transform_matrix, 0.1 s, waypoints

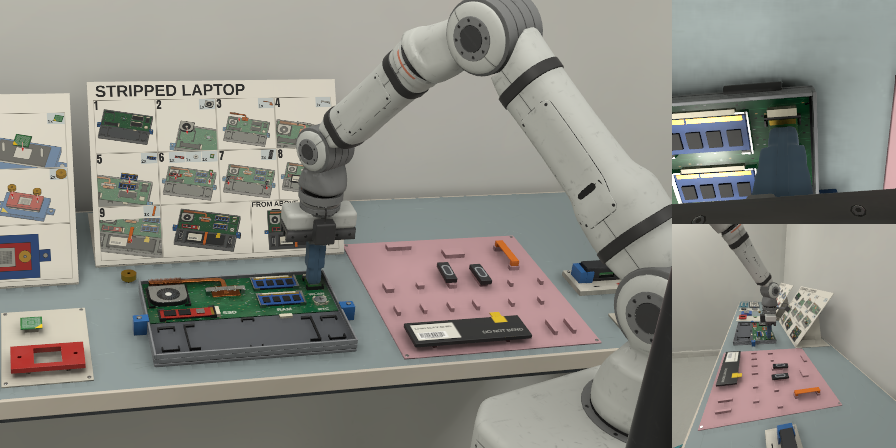R 620 169 31, 0 1 -100, -25 -97 -1, 0. Base. Camera -715 975 923, 75 -47 -46, -49 -87 8
matrix: 0.969 -0.248 -0.001 0.620 -0.248 -0.969 0.007 0.169 -0.003 -0.006 -1.000 0.031; gripper: 0.000
base: 0.000 0.000 0.000

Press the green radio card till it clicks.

matrix: 0.969 -0.248 -0.002 0.620 -0.248 -0.969 0.004 0.169 -0.003 -0.003 -1.000 0.025
